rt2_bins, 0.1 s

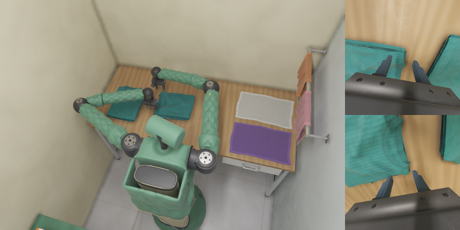R 761 302 951, 0 -2 -100, 1 100 -2, 53. L 543 302 951, 0 -2 -100, 1 100 -2, 56. Base. Camera -510 -339 2698, 49 22 -84, 27 -96 -10

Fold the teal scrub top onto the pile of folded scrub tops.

0 131 130 121 124 128 128 132 132 129 121 125 128 128 124 128 128 128
